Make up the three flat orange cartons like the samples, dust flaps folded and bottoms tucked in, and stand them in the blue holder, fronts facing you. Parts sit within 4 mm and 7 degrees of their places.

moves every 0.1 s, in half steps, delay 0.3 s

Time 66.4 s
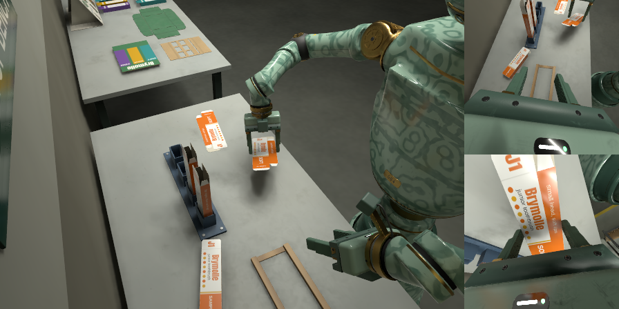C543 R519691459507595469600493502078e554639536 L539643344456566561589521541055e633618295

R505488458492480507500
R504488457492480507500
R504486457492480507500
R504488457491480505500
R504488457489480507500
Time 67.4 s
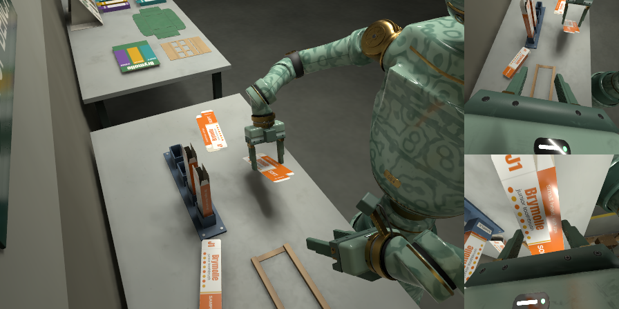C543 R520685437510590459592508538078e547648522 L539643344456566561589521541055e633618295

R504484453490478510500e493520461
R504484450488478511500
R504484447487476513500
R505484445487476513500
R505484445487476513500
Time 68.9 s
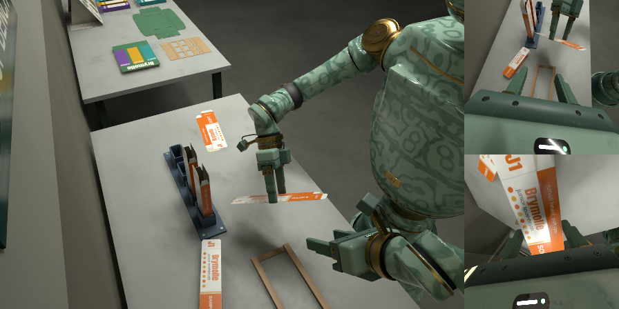C543 R523670392514578439526557578078e540658484 L539643344456566561589521541055e633618295

R504472462487470526500
R500490487 L499502504
hold
hold
R503484480492484514500 L488514518
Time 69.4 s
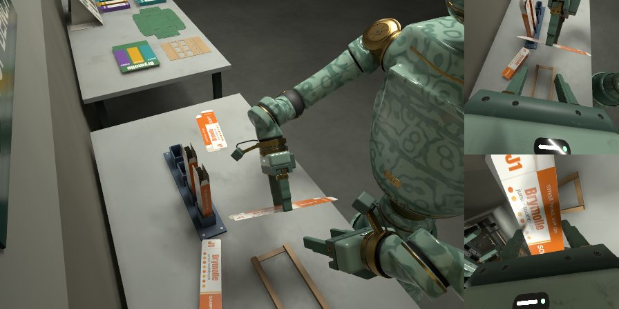C543 R523662379516573433484568571078e539656474 L538644346456566561589521541055e631618296

R505470458485468529500 L476528537
R502470458486470527500 L470536548
R500480474491480518500e504498472 L472532544
R502490488 L480524535
R502496497498498503500 L487516523
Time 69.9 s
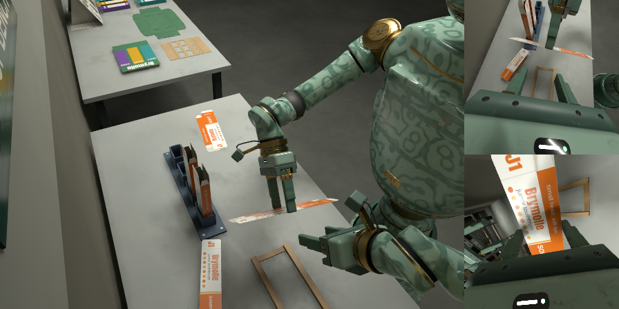C543 R524658375516571431469570564078e539656470 L535647350456566561589521541055e628620297

L494506511
hold
hold
hold
B499498502
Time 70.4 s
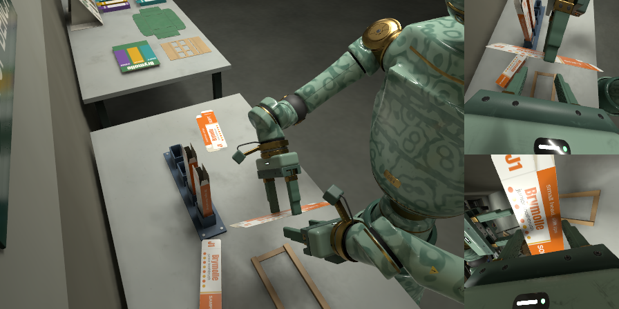C543 R524656371516569430457569558078e539655466 L530653358456566561589521541055e622623300

B496491506
B492482513
B487473520
B484465525
B481459530
B480454533
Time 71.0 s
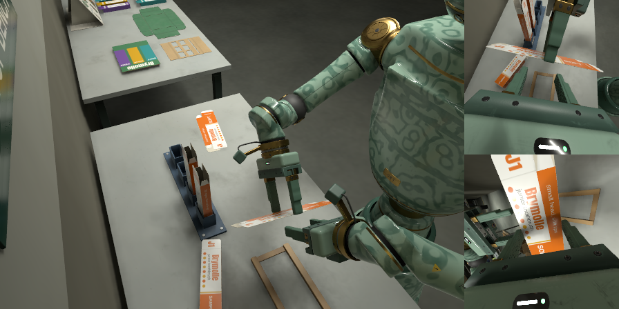C543 R525656373518569430456569557078e538655470 L532653360455566560588521543055e627623307

B479452534
B479452534
B479455533
B481458531
B484464526
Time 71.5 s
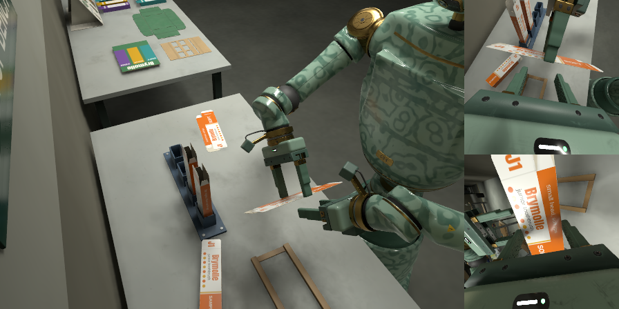C543 R531656384525569432450569552078e535655481 L540653372449566555583521552055e638623326

B488473519
B492482513
B496492507
hold
hold
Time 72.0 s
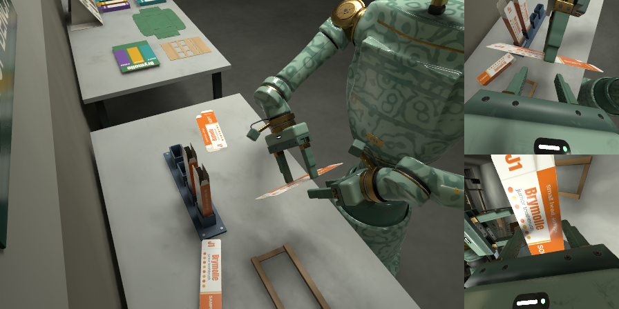C543 R536656397532569435445569546078e529655493 L546653385443566549577521561055e649623351

hold
hold
R500498503
hold
hold
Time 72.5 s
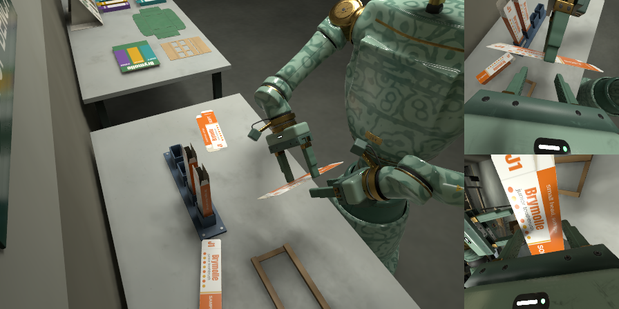C543 R537656397533569436445569546078e529655493 L546653385443566548576521561055e649623351

hold
L497504508
L490510513
L483520522
L475530531
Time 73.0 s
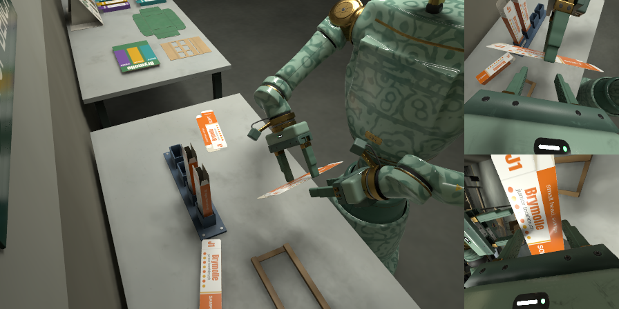C543 R537656397533569435445569546078e529655493 L546653385443566548576521561055e649623351

L471536536
L470536538
L471526536
L477516533498500499500
L483500528
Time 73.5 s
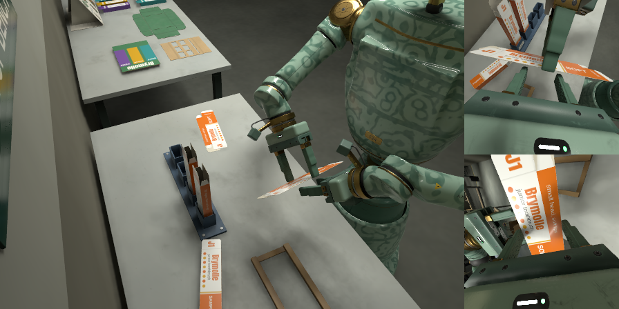C543 R537656397533569435445569546078e529655493 L541659392443566549576521561055e644627353

L488484521500500500500
L490476523
L491476524
L496486515
L504504495
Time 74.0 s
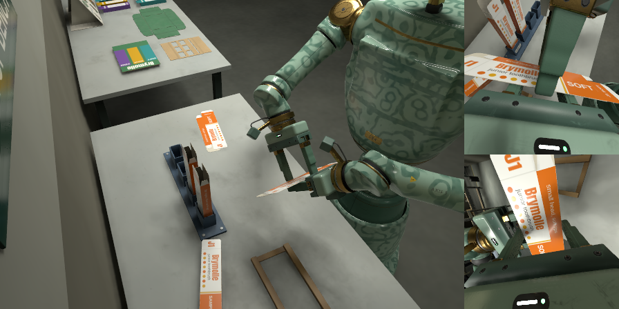C543 R536655398532569435445569546078e529655494 L536663398444567548576521561055e637628355

L511518480
L515526474
L511518483
L505508494
L501500498
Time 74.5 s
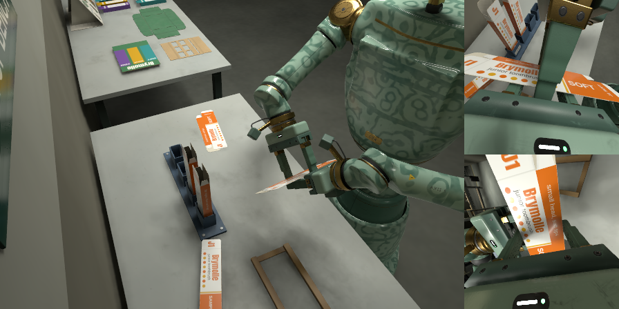C543 R537656397533569435445569546078e529655493 L536663398443567548577521561055e637629355

R502498501500500500490
R502498501500500500490
R500498500500500500490
R500500500500500500482
hold
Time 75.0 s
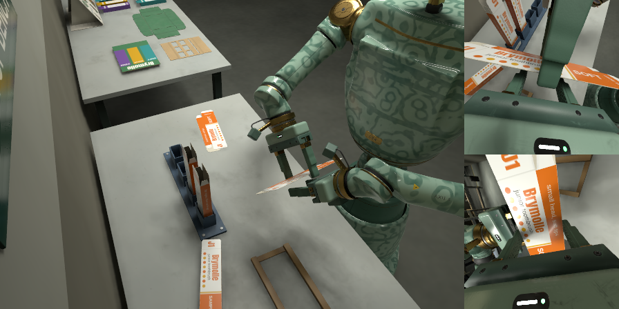C543 R537656397533569436445569546068e529655493 L537666396443567549577521561055e639630355

hold
hold
hold
L499496504
L497492508
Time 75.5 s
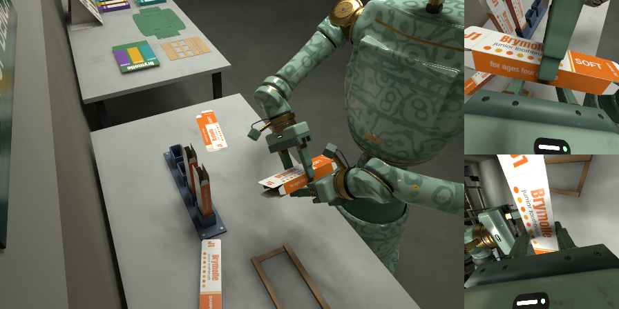C543 R537656397533569436445569546050e529655493 L537666396443567549577521561055e639630355

L496486512
L494482518
L491478521
L490476523
L490476523
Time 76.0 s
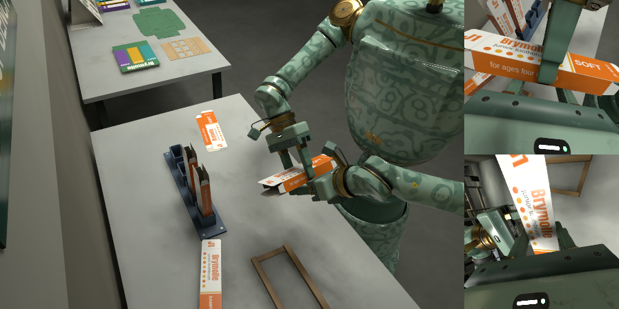C543 R537656397533569435445569546051e529655493 L537664397443567548576521561055e638630355

R502506497502500501507 L492478519
R505506497502500501506 L494480518
L498490509
L507504495
R502508497501502498500 L515518481502502501515
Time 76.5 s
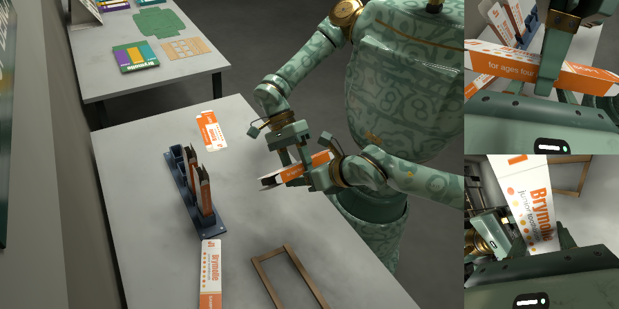C543 R536655397533569435445570546053e529655494 L535661401443567548576521561055e635628356

R499510502503508492500 L523532480501500506500
R493512509507516485500 L528540494503500510500
R488520518511526476500 L531536519503500515500
R485528526518536468500 L535528540504502518500
R487534533521544461500 L541518548506504515500
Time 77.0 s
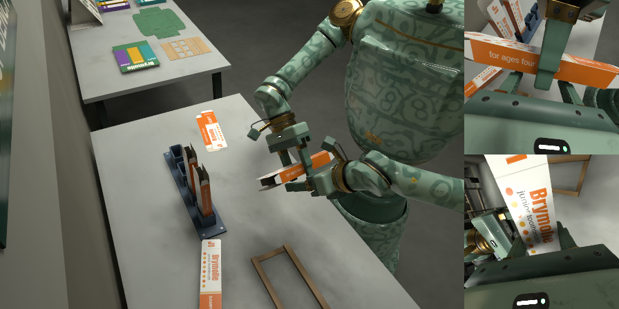C543 R536657397533569436449570550053e529656495 L538665398442565549576522561070e641632355

R491536537525548456500 L551510545508504512500
R498538542526550454500 L557498535511504509500
R505536542524550453500e507524546 L558486523509504507500
R511534544524550453500e511526547 L557476509508502506500
R516530544525550456500 L554466499509500505500
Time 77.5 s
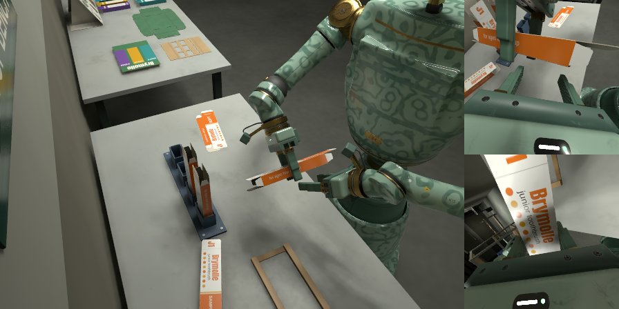C543 R533664404532569435490570570053e528659502 L547671407436555553574528561070e651638355

R523526541525548456500 L544456486509500502500
R529524541525548456500 L532448482507500498500
R527518534521542461500 L512442492505502494500
R523510526516532470500 L496440505505504494500
R516504515511520480500 L486450512504504495500e472476490
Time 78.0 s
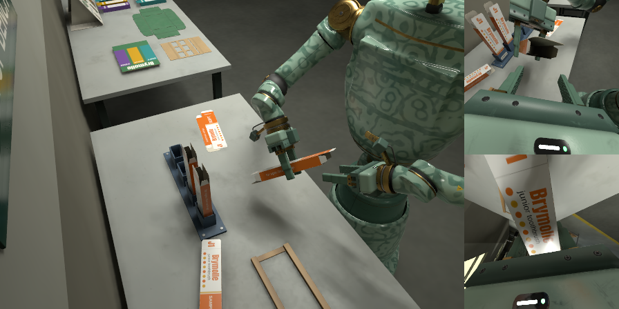C543 R536673415532569435550545574053e531665515 L561664408433548557573527563070e666636354

R511502509506510489500 L486466514502504497500
L494484511
L499494504501502498500
hold
hold
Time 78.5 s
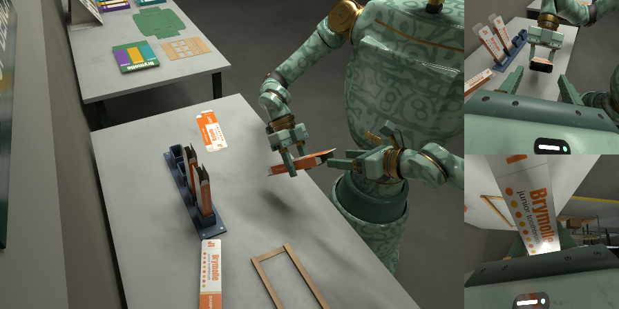C543 R542676421533569436576520561053e532667522 L561650409437549561576521561070e663629352

L493506505
L488512511
L482520516
L478524518501500498500
L481522518
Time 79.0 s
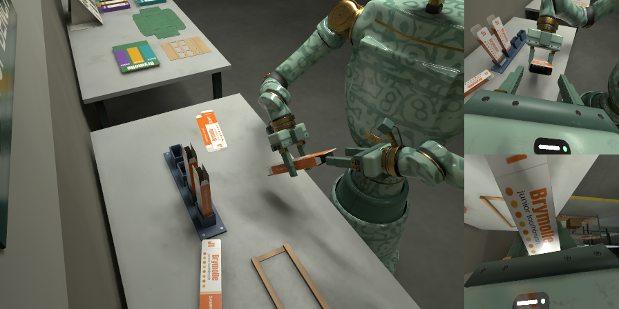C543 R542676421533569436576521562053e532667522 L560651410438549561577521561070e661630352

L487516513500500500460
L493508505500498500460
L499502502500500500460
R500500500500502500500 L502500501500500500482
hold
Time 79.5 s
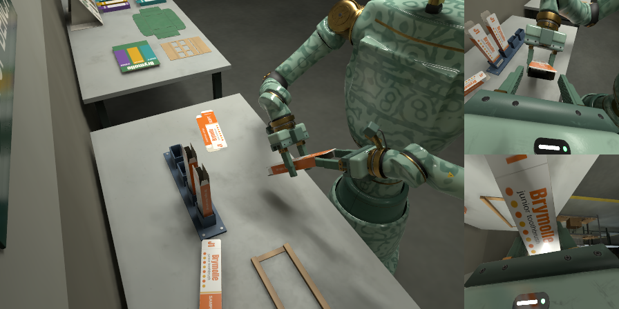C543 R542676421533569436576521562053e532667522 L555656414438549562577520561050e656633353

hold
L500500500
L496504502
L492508507
L494508508
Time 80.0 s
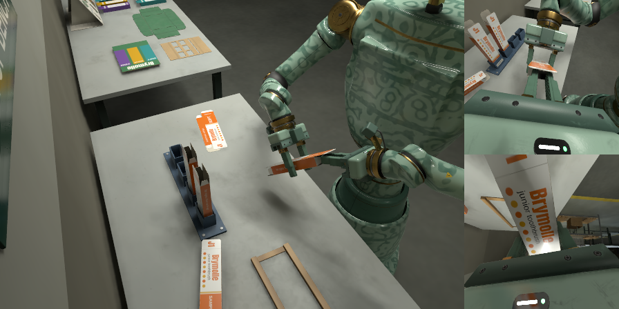C543 R542676421532569436577521561053e532667522 L555656414438549562577520561016e656633353

hold
hold
R502498501 L503498500
L511488493
L520474485
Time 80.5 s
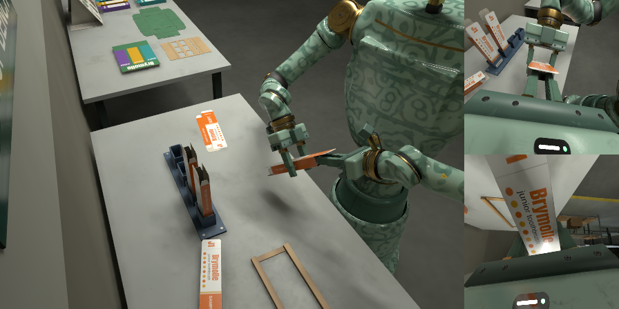C543 R542676421533569436576521561053e532667522 L554658415438549562577520561016e655634353

R500498500499498502500 L533460475498506503500
R498498499498496503500 L537454473492514507495
R492496494495490509500 L532466485484526513500
R486494486492482517500 L524482501477536520500
R477492477486470527500e498496470 L517498514468540531500
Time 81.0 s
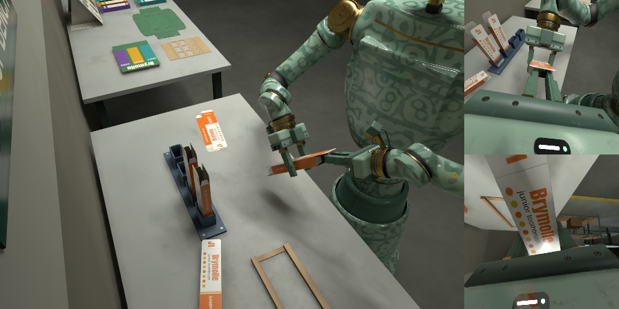C543 R542676421533569436576522562053e532667522 L559652411439549563578521559016e661630352

R474486469481462534500 L513506523460540537500
R477480464477456538500 L510512529458536540500
R480476461476454543500 L509514530454536542500
R483472461476454543500 L507514526452534541500e490506503
R488468460476454543500 L506514525453534540500e489502501
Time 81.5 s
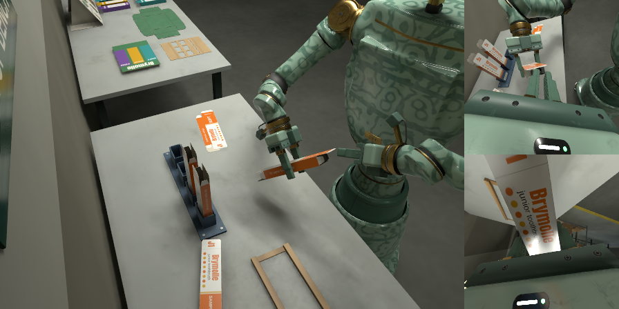C543 R537674416533569436556540572053e531665517 L564649412447552567583549527011e661631352

R495466461476454543500 L504514524454534535500
R500466462476454543500 L503516522453532534500
R506464464476454543500 L501514521452530531500
R512464466478454541500 L501514521455530528500
R514468473480458538500e506486464 L499512517461524523500
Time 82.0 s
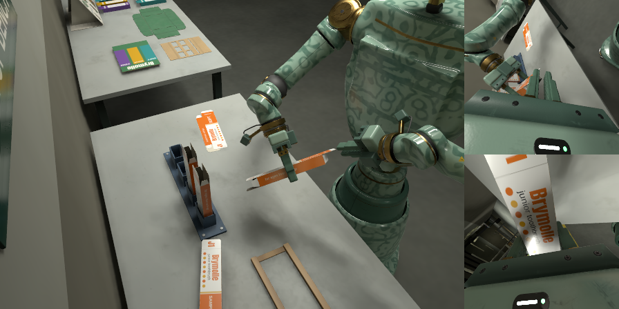C543 R533666405534569436497569573053e529659502 L566653419448561560556577470011e657634353

R516472480482466532500e506492469 L497510513468516518500
R514478486487476523500 L498508509477510513500
R509486492492486514500 L499504507487506507500
L499500504493502505500
L502500501
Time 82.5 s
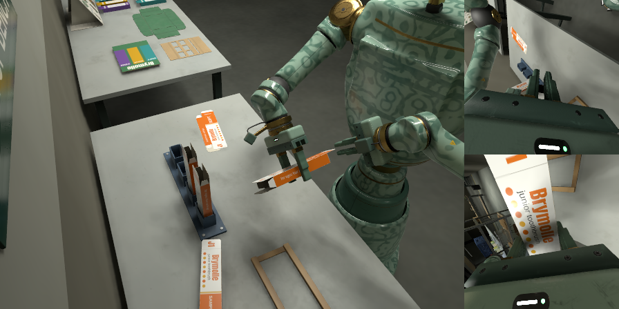C543 R536658398534570436452571552053e529656494 L565657423445568549530570436011e652635354

R502500501500498500500 L502500501500500500500
hold
hold
L489510507493506502500
L477522513487514507500
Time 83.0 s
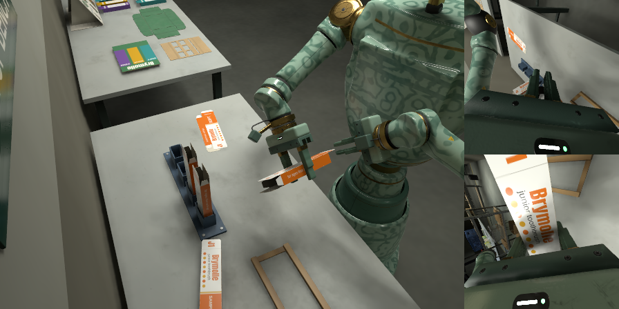C543 R537657397534569436444569546053e529655493 L565657424444569546526567431011e650635354

L472526513482522514500
L475522509478528518500
R502498501 L481512498477528520500
L483504486479526517500
L485500478486518512500
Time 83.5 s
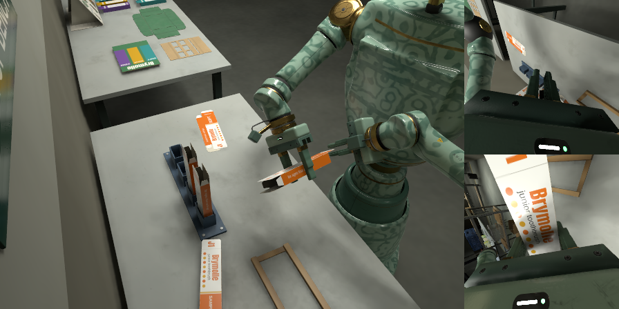C543 R537657397534569436444569546053e529655493 L561661426445570546516562423011e646638356

L486502476491510508500
L488500480
L488498486
L492498488
L493502489
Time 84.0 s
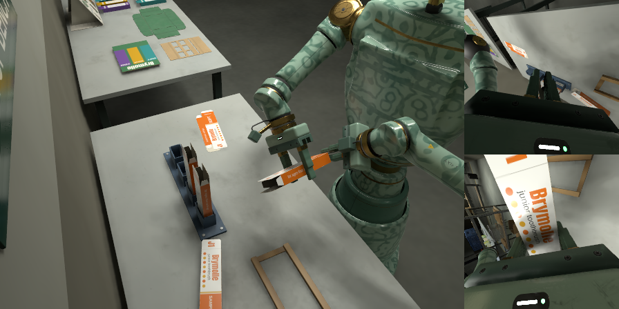C543 R537657397534569436444569546053e529655493 L556663422445570546491550414011e645638356

L497504490
L499504492
L502504491
L505506491501498498500
L506508492513486490500
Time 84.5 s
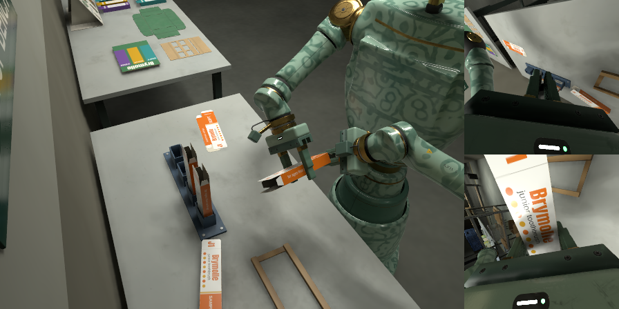C543 R537657397534569436444569546053e529655493 L554664419445570546491550414011e645638356

L505508494525472481500
L502506494530462475500
L502506494532458472500
L502504494535456472500
L502502497536456470500
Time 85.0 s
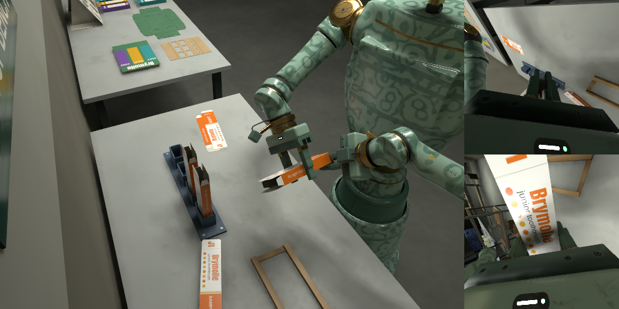C543 R537657397534569436444569546053e529655493 L555665417445569546503557418011e647638356

L503500502535456472500
L504496511530462475500
L500492513521474483500
L497488513
L497492508491512508500
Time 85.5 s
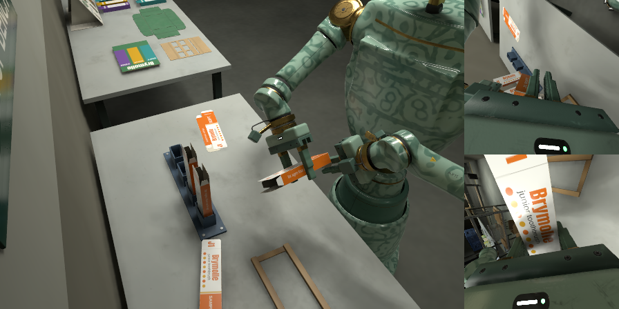C543 R537657397534569436444569546053e529655493 L556667416444570546552572453011e648638356

L497496500474532520500
L498500496464544530500
L499502494460548532500
L498502493458552533500
L498502493458552533500
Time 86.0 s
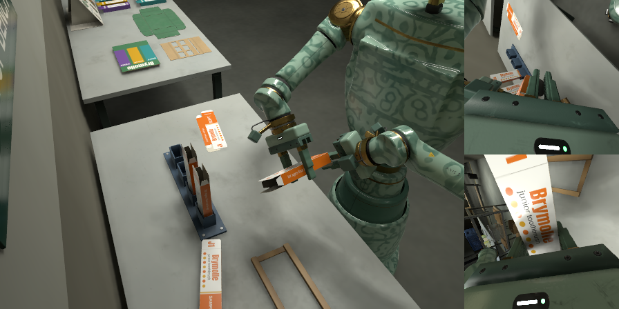C543 R537657397534569436444569546053e529655493 L555665418445570546545571446011e647638356

L498500493461548533500
L496500492464544530500
L495500493467538525500
L497500498473534522500
L503498502
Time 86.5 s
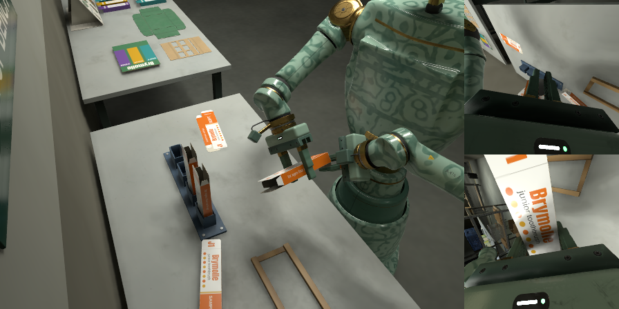C543 R537657397534569437444569546053e529655493 L554666416445570546493551414011e647638356

L507498508500500500500
L507498513508490493500
L506496515513486490500
L504494514516480487500
L504494511518476486500
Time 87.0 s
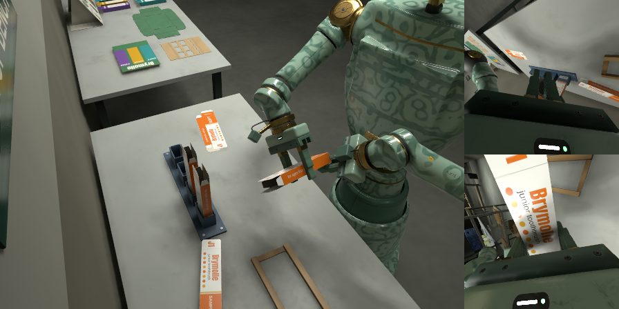C543 R537657397534569436444569546053e529655493 L554666415445570546473537411011e647638356

L502496507513484490500
L500496503507494495500
L497498500507494495500
L495498496509488492500
L495498496508490493500
